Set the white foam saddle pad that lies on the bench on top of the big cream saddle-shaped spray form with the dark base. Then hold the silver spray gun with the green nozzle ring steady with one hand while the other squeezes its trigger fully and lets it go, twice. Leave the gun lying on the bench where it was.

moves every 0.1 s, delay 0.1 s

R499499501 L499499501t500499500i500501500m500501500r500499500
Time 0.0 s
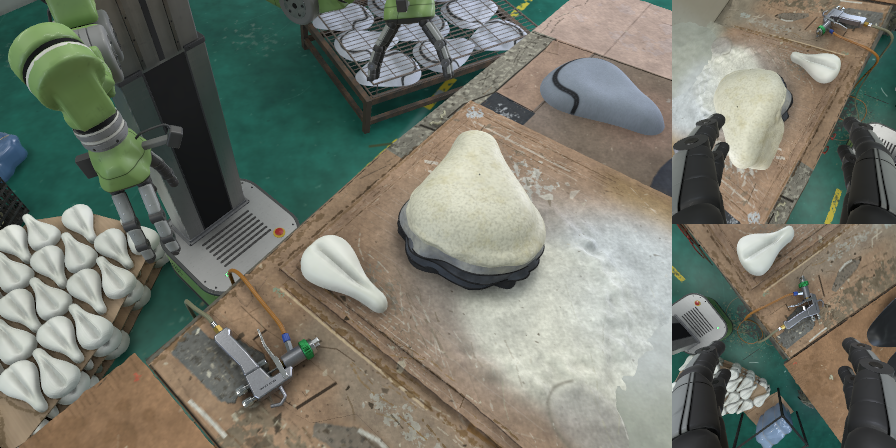C554 R439644365519598489524485404126t518426647i518574647m482574647r482426647e400623431 L542648454506584445405522524126t518574647i518426647m482426647r482574647e489646519

L498501499500502498500
L496503496501505495500
L493507490502509491500t500498501i500503501m500503501r500497501
L489512484503514487500t500493502i500511503m500511503r500489503
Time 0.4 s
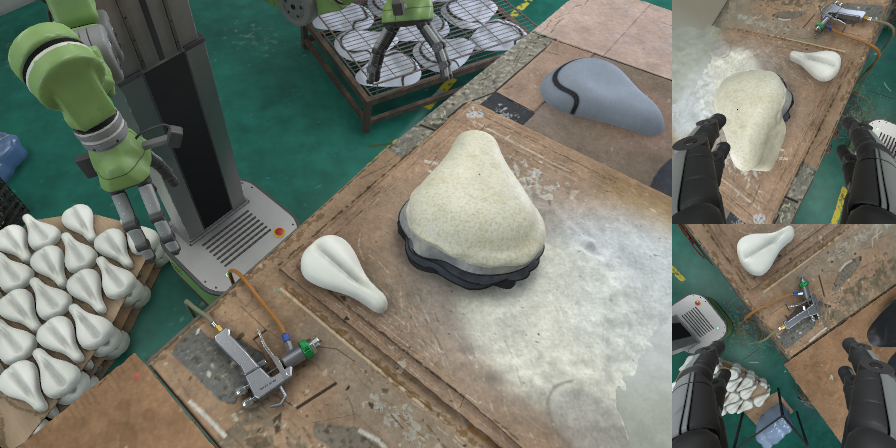C554 R439644365519598489524485404126t518426647i518574647m482574647r482426647e400623431 L541649452507584446408527529126t518573647i518427647m482427647r482573647e488646519

L486515480504518484500t500498501i500503501m500503501r500497501
L486515478504520483500t500490503i500516504m500516504r500484504
L486516478505520482500t500501498i500498498m500498498r500502498
L486516478505520482500t500497500i500505501m500505501r500495501
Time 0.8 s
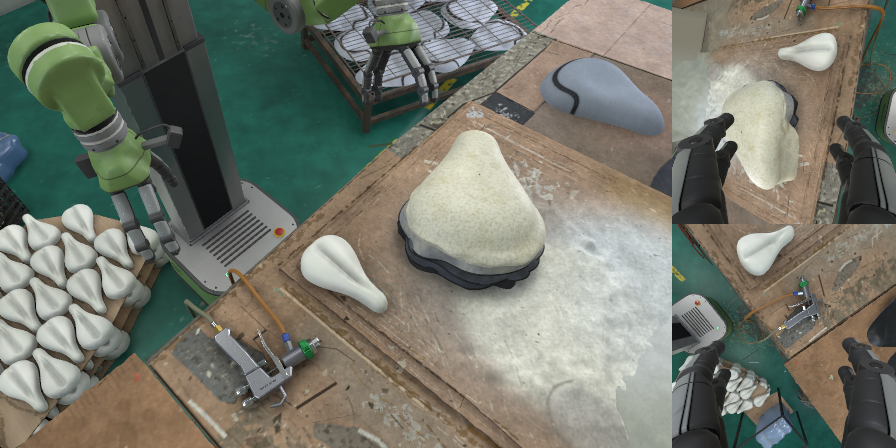C554 R439644364519598489524485404126t518426647i518574647m482574647r482426647e400623431 L536656443513585449428544553111t518565649i518438650m482438650r482562650e483650516

R500499502 L486516478505520482500t500488501i500519501m500519501r500481501
L486516478506520483500t500499500i500498499m500498499r500502499
L486516478507520483500t500492500i500509500m500509500r500491500
L486516478507520483500t500506497i500488496m500488496r500512496
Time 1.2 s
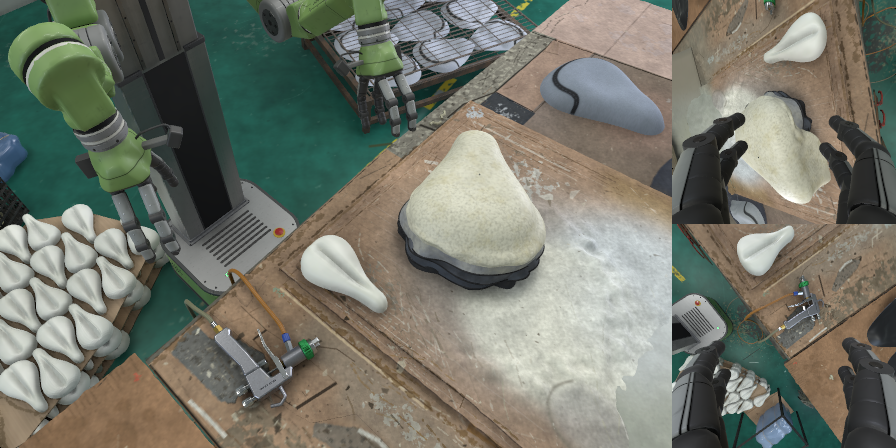C554 R439644365519598489524485404126t518426647i518574647m482574647r482426647e400623431 L530663433520585451460553575101t518561649i518444650m482444650r482556650e477653513

L486516478507520483500t500501498i500495498m500495498r500505498
L485517478508520483500i500492497m500492497r500508497
L485516478508520483500i500499499m500499499r500501499
L486516478508520484500t500499500i500498499m500498499r500502499
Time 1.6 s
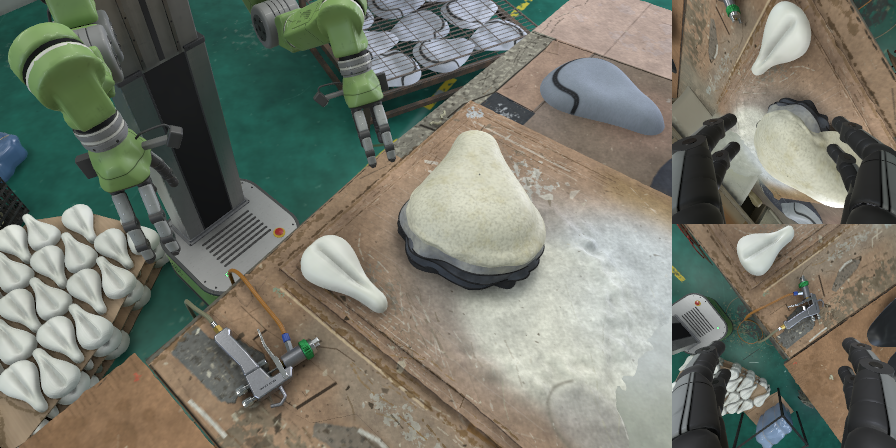C554 R439644364519598489524485404126t518426647i518574647m482574647r482426647e400623431 L525671423528585454498548588107t518561647i518438647m482438647r482562647e472655509

L486518476508519484500t500498500i500501500m500501500r500499500
L485522475509518485500t500499500
L483527473509517487500i500502500m500502500r500498500
L482531471508516488500
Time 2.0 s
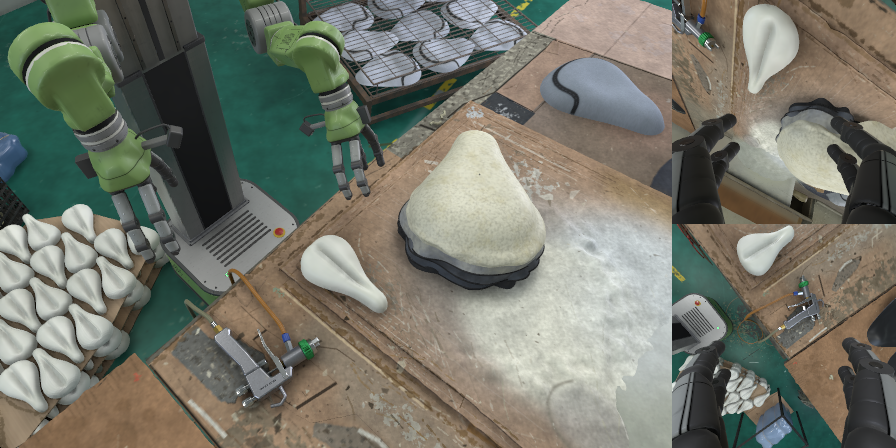C554 R439644364519598489524485404126t518426647i518574647m482574647r482426647e400623431 L519679411535583457533532589105t518560647i518439647m482439647r482561647e468656505

L481534469507515488500
L480536468507514489500
L481535469507513490500
L482533470507513490500
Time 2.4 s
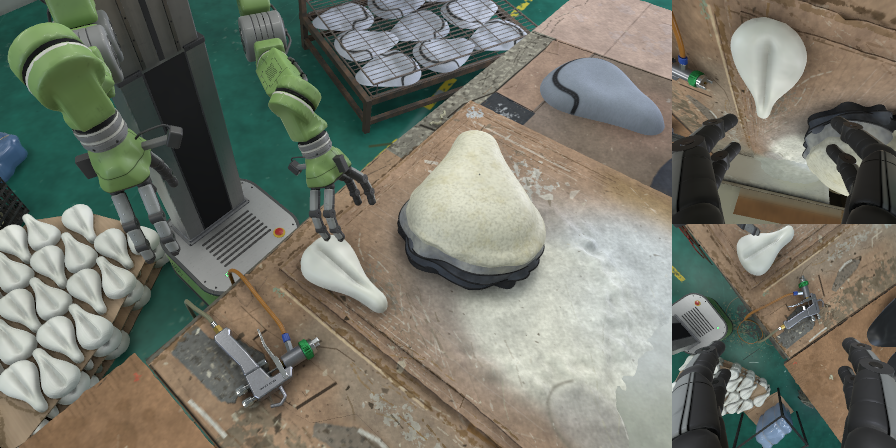C554 R439644364519598489524485404126t518426647i518574647m482574647r482426647e400623431 L511695397539582459556513582104t518560647i518440647m482440647r482560647e465656497

L485527476506511492500
L489518484504508494500
L495509493
L498503499
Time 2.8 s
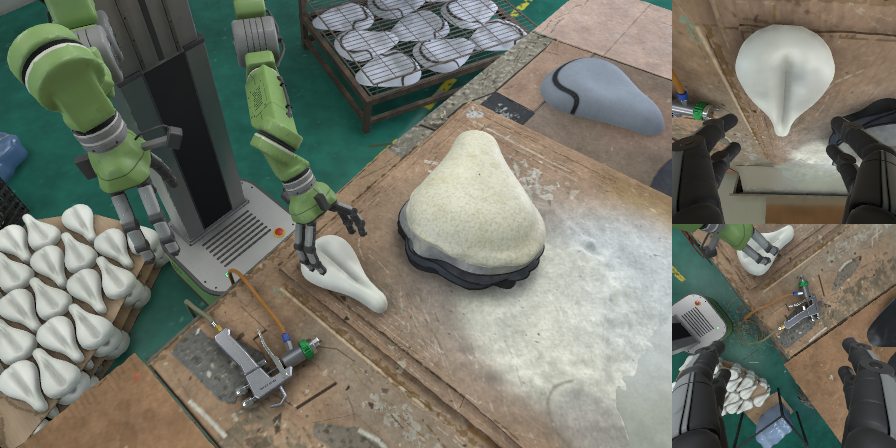C554 R439644364519598489524485404126t518426647i518574647m482574647r482426647e400623432 L505705387543581461568500573104t518560647i518440647m482440647r482560647e462654489

L500499502499500500500
hold
hold
hold
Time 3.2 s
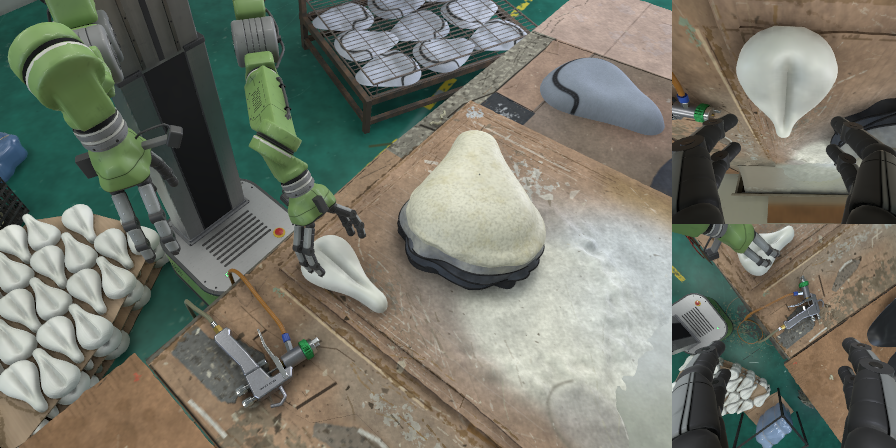C554 R439644365519598489524485404126t518426647i518574647m482574647r482426647e400623432 L505706387543581460568500573104t518560647i518440647m482440647r482560647e462654488

hold
hold
L500498502
hold
hold
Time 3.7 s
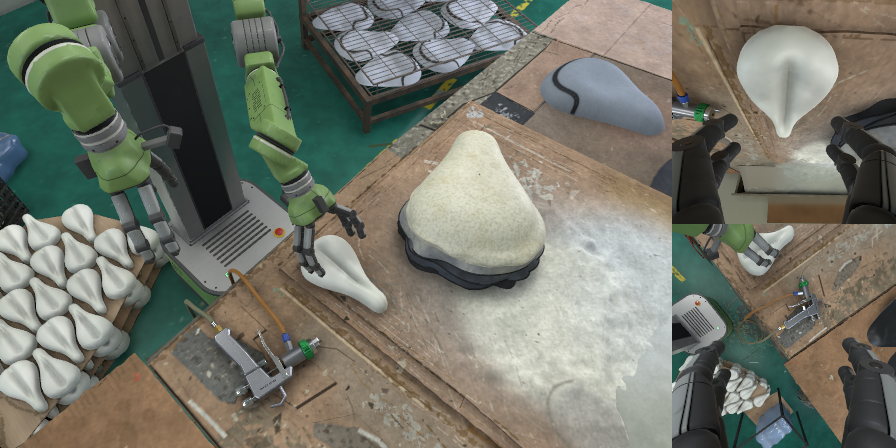C554 R439644364519598489524485404126t518426647i518574647m482574647r482426647e400623432 L505706387543581460568500573104t518560647i518440647m482440647r482560647e462654488

L501500502
L502503500
L504508498500501500500
L508515494
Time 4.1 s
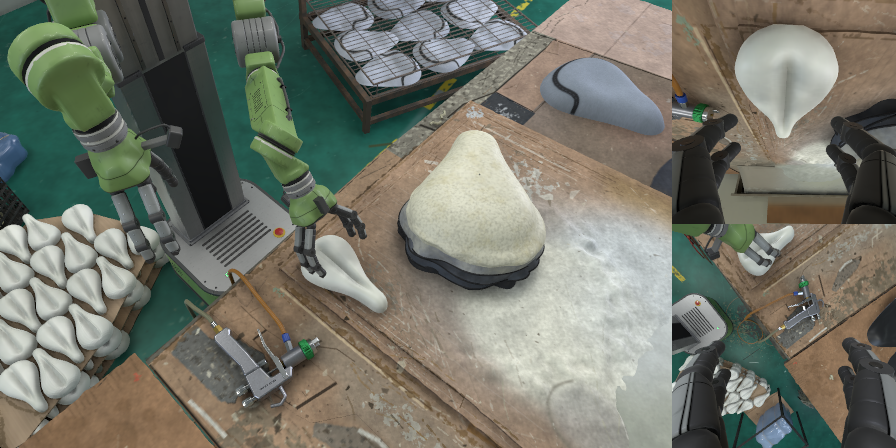C554 R439644364519598489524485404126t518426647i518574647m482574647r482426647e400623432 L506706387543581460568500573104t518560647i518440647m482440647r482560647e462654488

L511522492500501500500t500499500i500501500m500501500r500499500
L512522491500501500500t500497501i500505501m500505501r500495501
L511522493t500499500i500502500m500502500r500498500
L508518495t500499500i500502500m500502500r500498500
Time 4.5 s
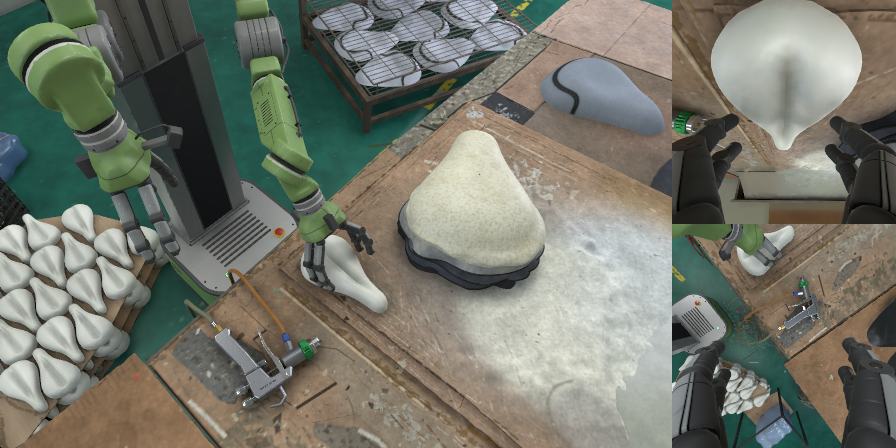C554 R439644364519598489524485404126t518426647i518574647m482574647r482426647e400623432 L510716383542581460569499572100t518558647i518442647m482442647r482558647e465651483

L505513498t500496500i500507500m500507500r500493500
L503508499t500498500i500501500m500501500r500499500
L501505501t500497500i500504500m500504500r500496500
Lt500500499i500498499m500498499r500502499
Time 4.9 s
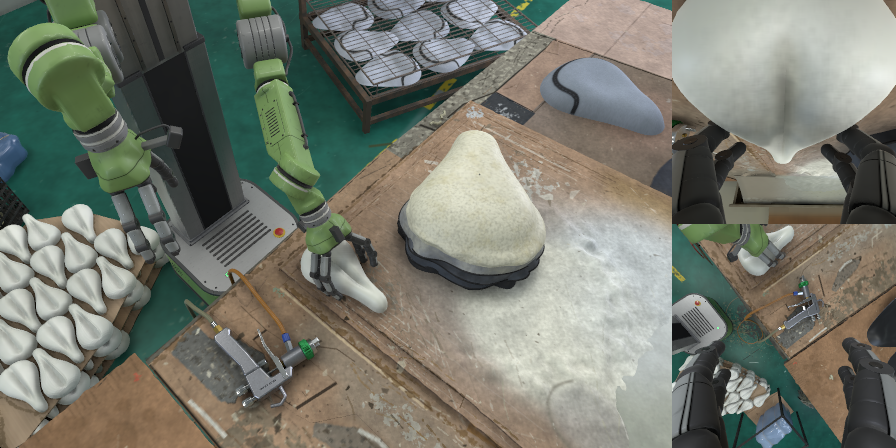C554 R439644364519598489524485404126t518426647i518574647m482574647r482426647e400623432 L513722381542581460569499572094t518556647i518446647m482446647r482554647e467646478

L500500502
L500499502500501500500t500499500i500501500m500501500r500499500
Lt500493500i500508500m500508500r500492500
Lt500487500i500512500m500512500r500488500
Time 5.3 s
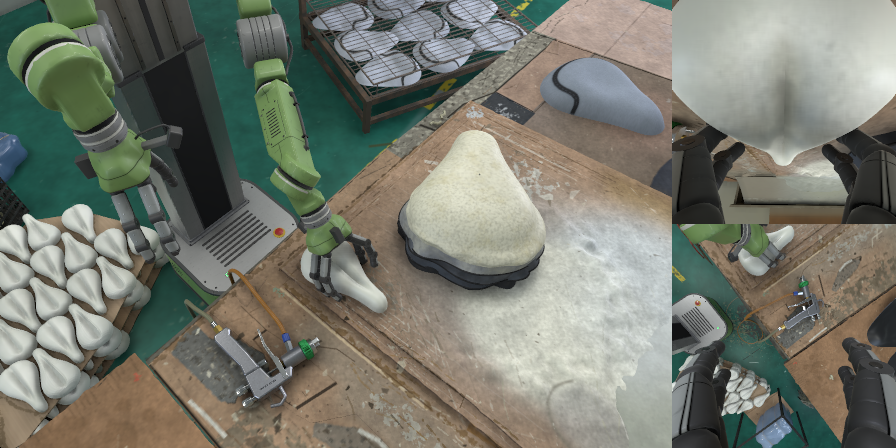C554 R439644364519598489524485404126t518426647i518574647m482574647r482426647e400623432 L513722381542581460570499571093t518555647i518446647m482446647r482554647e467646477

Li500512500m500512500r500488500
Lt500504500i500499500m500512500r500488500
Lm500512500r500488500
Lm500512500r500488500
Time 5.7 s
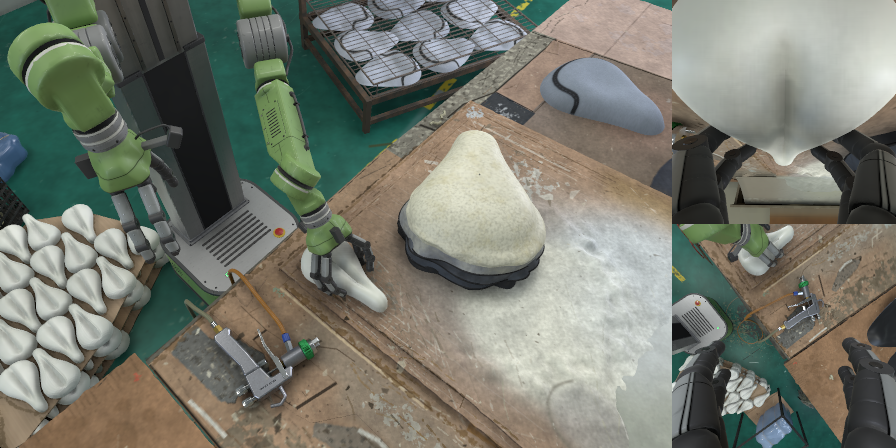C554 R439644364519598489524485404126t518426647i518574647m482574647r482426647e400623432 L513722381542581459570499571086t518551647i518450647m482461647r482539647e467646478

Lm500512500r500488500
Lt500495500i500502500m500501500r500499500
Lt500490500i500509500m500505498r500495498
Lt500487500i500515500m500511497r500489497
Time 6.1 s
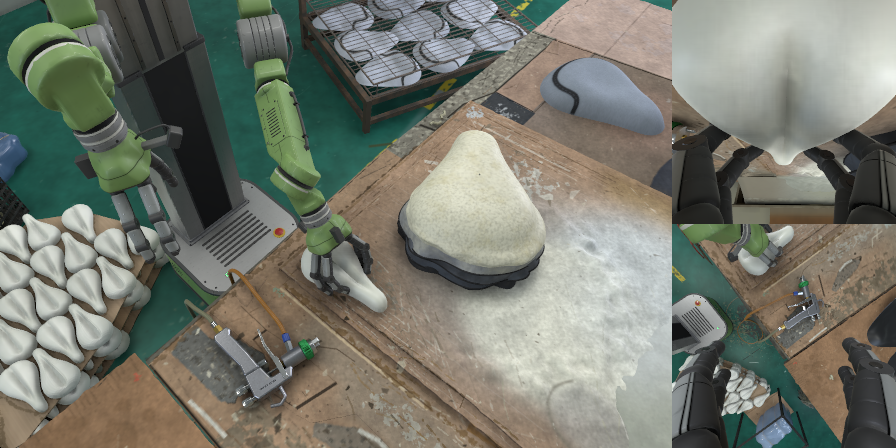C554 R439644364519598489524485404126t518426647i518574647m482574647r482426647e400623432 L513722381542581459570499571085t518551647i518450646m482468647r482532647e467646478

Lt500487499i500518499m500515496r500486496
Lt500489500i500518499r500488497
hold
Lr500489498
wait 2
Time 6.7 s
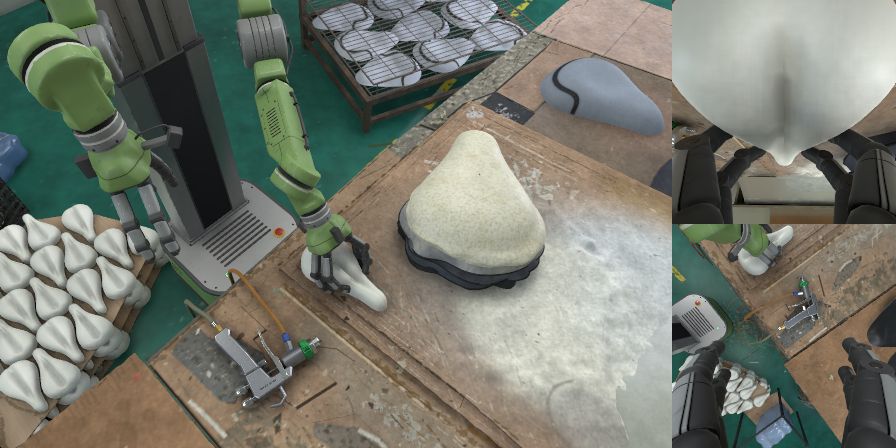C554 R439644364519598489524485404126t518426647i518574647m482574647r482426647e400623432 L513722381542581459570500571075t518545647i518454646m482472646r482528646e467646478

hold
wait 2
L500499503i500512500m500510498r500489498
hold
hold
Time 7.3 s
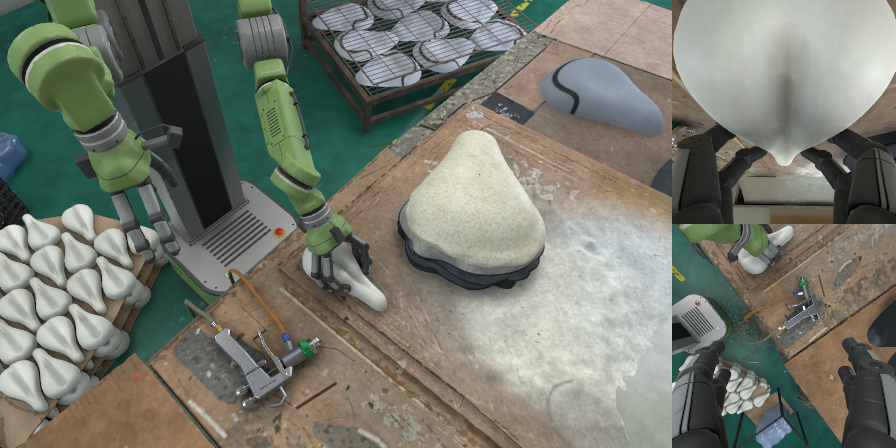C554 R439644364519598489524485404126t518426647i518574647m482574647r482426647e400623432 L513722381542581459570500571070t518543647i518457646m482473645r482527646e467646478

hold
L500494502i500510499r500490497
L501487503
L506476505
L512469509
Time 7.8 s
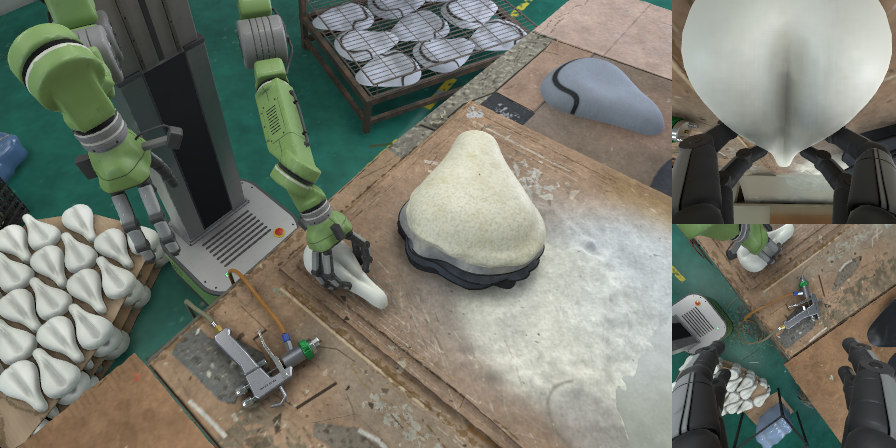C554 R439644364519598489524485404126t518426647i518574647m482574647r482426647e400623432 L513719381542581460570499571068t518542647i518459647m482474646r482526646e467647479

L520462512
L526459515
L530458517
L531459517
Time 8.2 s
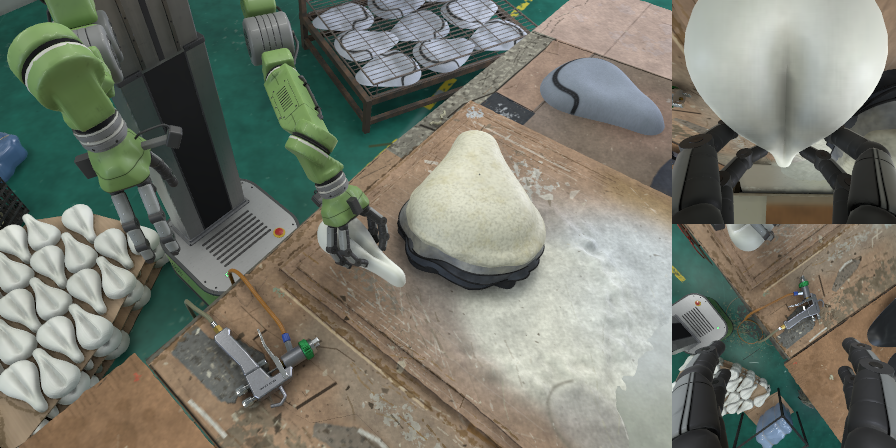C554 R439644364519598489524485404126t518426647i518574647m482574647r482426647e400623432 L522703386542581459570500571066t518541647i518459646m482474646r482526646e470649485

L532460517
L534461518
L536465520
L538467521
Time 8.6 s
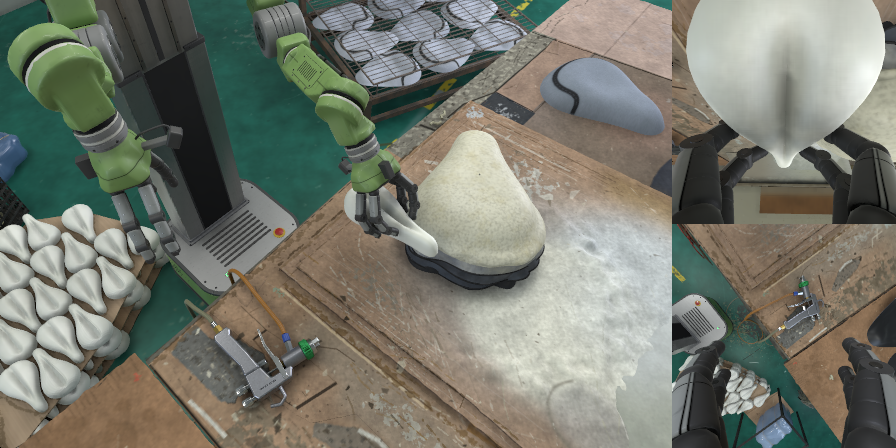C554 R439644364519598489524485404126t518426647i518574647m482574647r482426647e400623432 L536686394542581459570500571065t518541647i518460646m482475645r482526645e476647488

L540469522
L541472522r500491498
L542480523
L544486524
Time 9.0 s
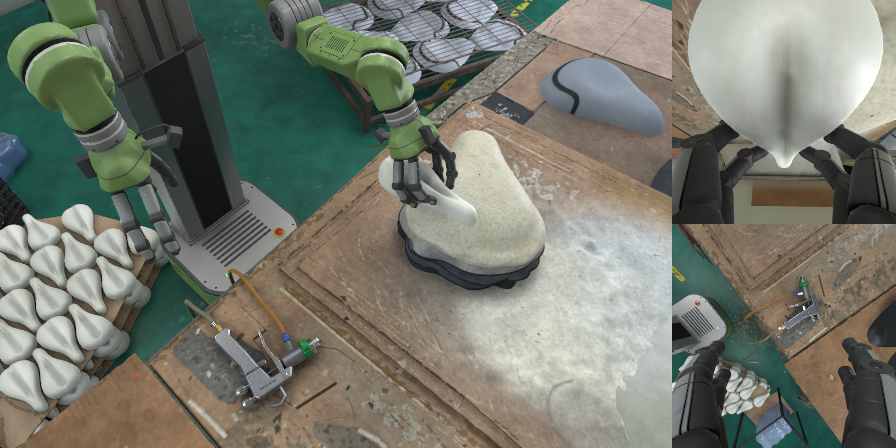C554 R439644364519598489524485404126t518426647i518574647m482574647r482426647e400623432 L554674402542581459570500571064t518541647i518461646m482475645r482526645e484642490

L546495525
L545501525
L542506524
L536509521i500506499
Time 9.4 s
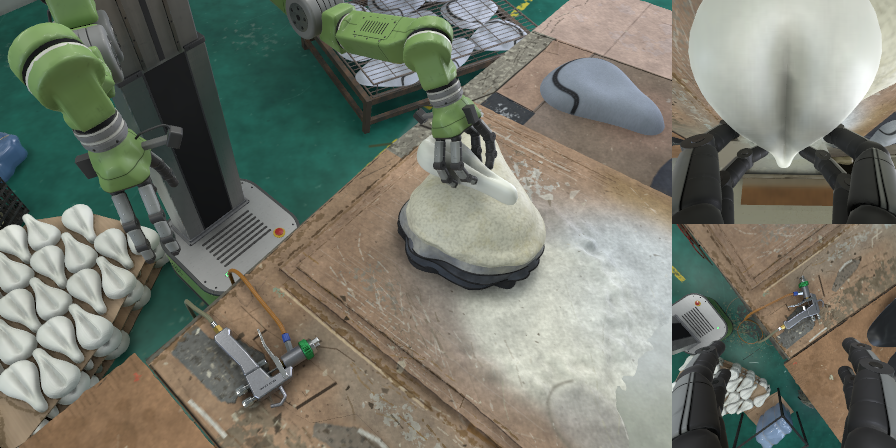C554 R439644364519598489524485404126t518426647i518574647m482574647r482426647e400623432 L573673412542581459570500571064t518541647i518461646m482475645r482526646e495638493

L527512516
L518514511
L510513507m500507499
L505509505i500505500
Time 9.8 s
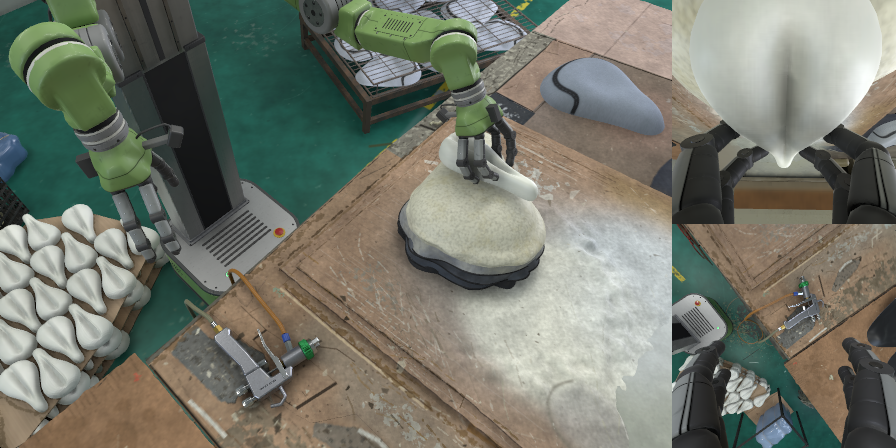C554 R439644365519598489524485404126t518426647i518574647m482574647r482426647e400623432 L585679418542581459570500571063t518541647i518461646m482475645r482526646e501636496

L501506503
L499503502t500497499
Le502492498
hold
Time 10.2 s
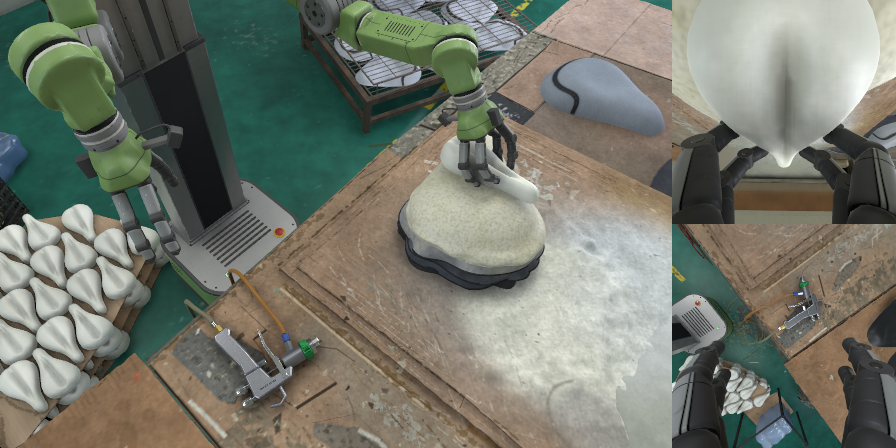C554 R439644364519598489524485404126t518426647i518574647m482574647r482426647e400623432 L586681419542581459570500571063t518540646i518461646m482475646r482526646e502637496

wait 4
L499499501
hold
L498499501
Li500505499
hold
Lr500492498
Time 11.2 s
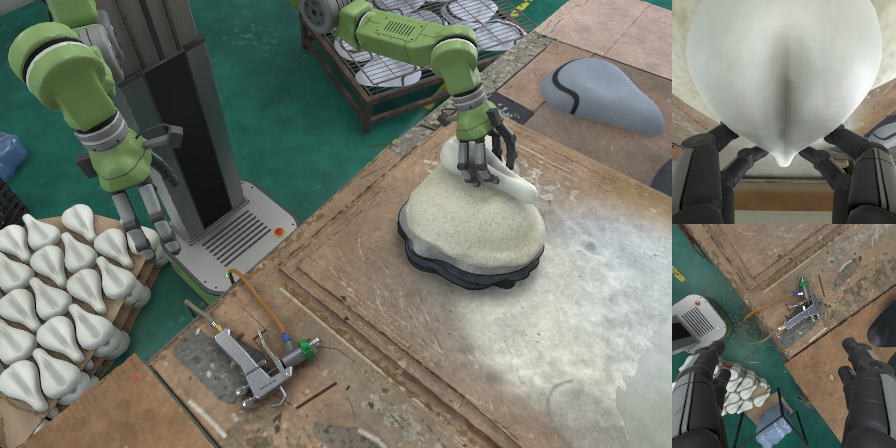C554 R439644365519598489524485404126t518426647i518574647m482574647r482426647e400623432 L585681418542581459570499571063t518540646i518462646m482475646r482525646e502636496

Lt500498500i500502500m500503499r500496499
Lt500499500i500500501m500500501r500499500
Lt500501500i500499500m500499500r500501500
Lt500502500i500498500m500499500r500502500
Lt500503500i500498500m500498500r500502500
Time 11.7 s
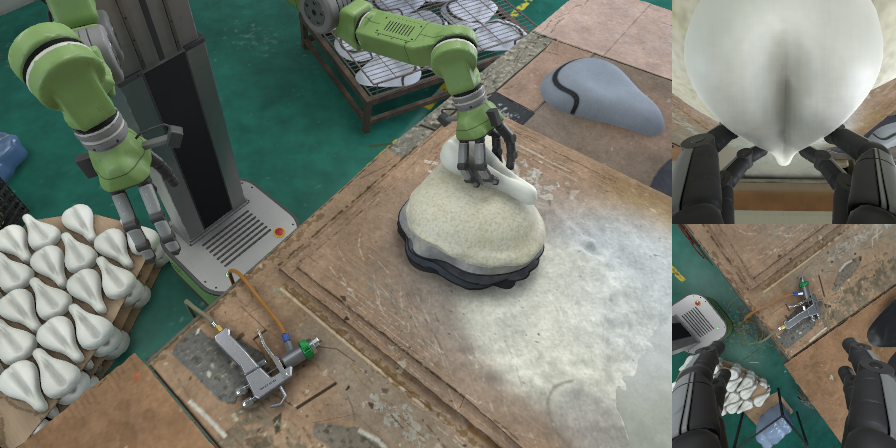C554 R439644365519598489524485404126t518426647i518574647m482574647r482426647e400623432 L585681418542581459570499571065t518541646i518460647m482474646r482527646e502636496

Lt500503500i500497500m500497500r500503500
Lt500508500i500492500m500487500r500513500
Lt500510500i500490500m500479500r500520501
Lt500507500i500493500
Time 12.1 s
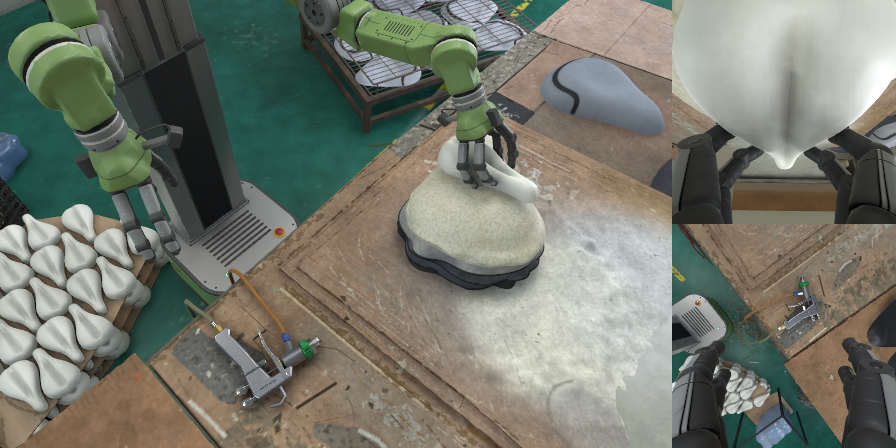C554 R439644364519598489524485404126t518426647i518574647m482574647r482426647e400623432 L585681418542581459570500571077t518548646i518455647m482466646r482535646e502636496

Lt500502500i500498500m500489500
Lt500498500
Lt500497500
R500499501499498500500 L499497501t500500501i500498500m500496500r500504500
R500499500498495500500 L499492501t500501500
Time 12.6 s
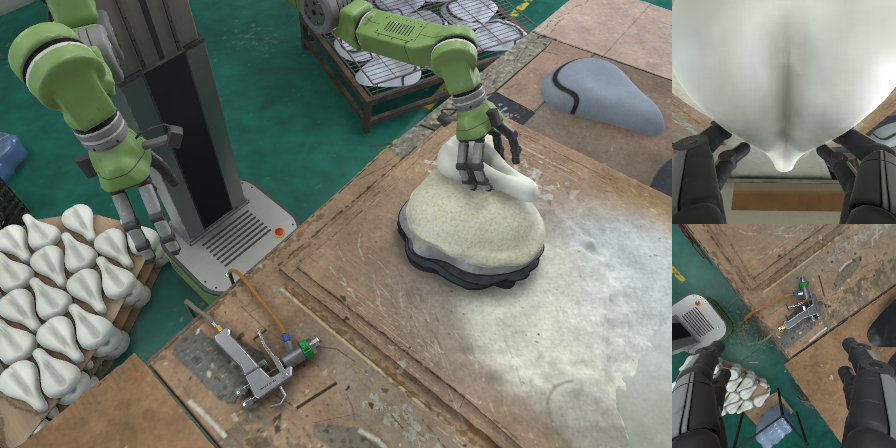C554 R439644364519598489524485404126t518426647i518574647m482574647r482426647e400623432 L585681418542581459570499571084t518551646i518450647m482452647r482548647e502636496

R502498500496491500500t500502501i500497501m500497501r500503501 L497482499500502500500t500504500i500495500m500495500r500506500
R503496499494486501500t500508503i500488504m500488504r500512504 L492471497501504499500m500496500
R504496498492482501500t500502501i500498501m500498501r500502501 L484466492502508497500t500501500i500499500m500499500r500501500
R504496498491480501500t500510503i500485504m500485504r500515504 L475468487504513495500
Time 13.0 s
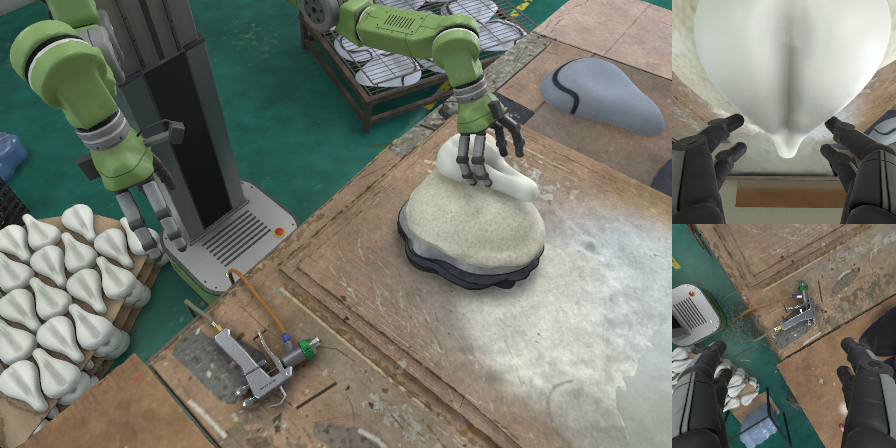C554 R440643364520597486536480409125t518429648i518570648m482570648r482430648e400623432 L584674417541581459572499569092t518554646i518446647m482447647r482554647e501634496

R505496497491479502500t500497498i500504498m500504498r500496498 L467474481506518493500t500495500i500505500m500505500r500496500
R505495497491480503500t500500499i500499500m500499500r500501500 L461482477507521491500i500504500m500504500
R505496497491480503500t500509501i500486502m500486502r500514502 L457487474507523490500t500495500i500505500m500505500r500496500
R505496497491480503500t500501499i500502498m500502498r500498498 L456489474506524490500t500501500i500502500m500502500r500499500
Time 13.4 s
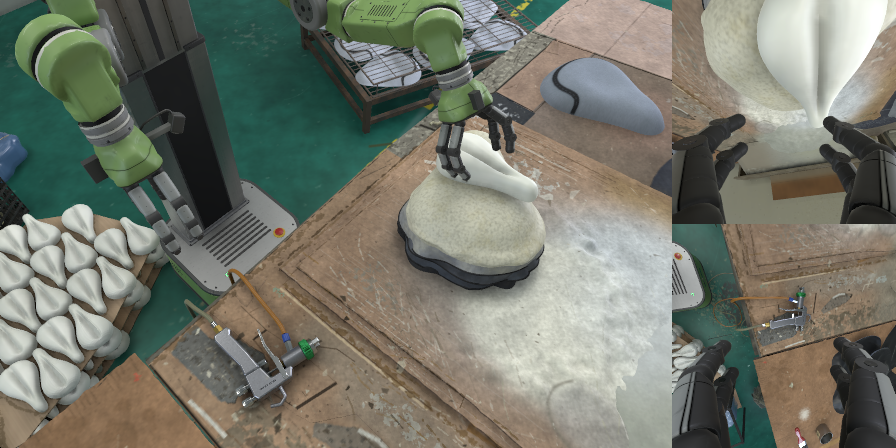C554 R443641362522595480562470428119t518431648i518566649m482566649r482434649e401625432 L571663409539580455586486549085t518550646i518450647m482449647r482551647e496633493

R505496497491480503500t500500498i500505497m500505497r500495497 L456490474506524490500t500496500i500505500m500505500r500496500
R505495498490480503500t500499499i500506498m500506498r500494498e504509496 L456490474506524489500t500498500i500505500m500505500r500496500e483493490
R505496498490480504500t500513501i500486502m500486502r500514502e504511496 L456490474506524489500t500492500i500505500m500505500r500496500e483491491
R505496498490480504500t500500499i500499498m500499498r500501498 L456490474505524489500t500498500i500505500m500505500r500496500e484494491
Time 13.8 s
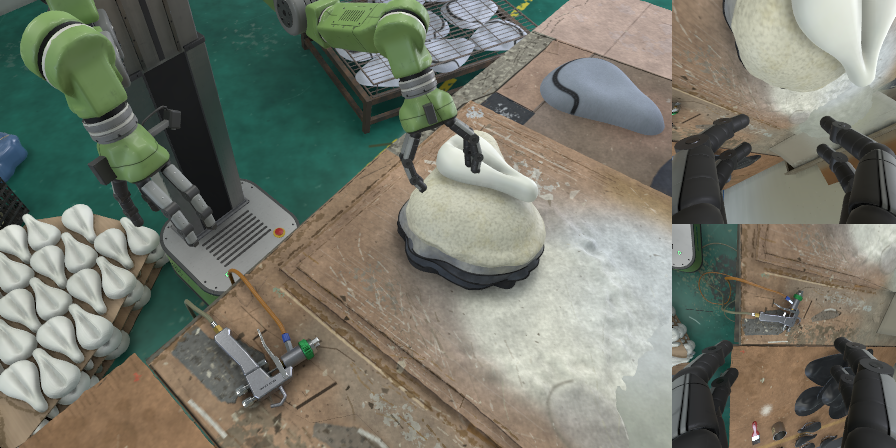C554 R445640360525593474582466454114t518435647i518565648m482565648r482435648e402627432 L552659397535579450594468514077t518547646i518454647m482454647r482547647e488633489

R505496497490480504500t500498499i500502498m500502498r500498498 L456490475505524488500t500493500i500505500m500505500r500495500
R505495497490481505500t500501499i500502499m500502499r500498499 L457490475504523487500t500496500i500504500m500505500r500495500
R505495498489481505500t500513501i500487502m500487502r500513502 L457490474504523487500t500495500i500505500m500505500r500495500
R506495498489481505500t500502500i500498500m500498500r500502500 L457491474504523487500t500497500r500495500
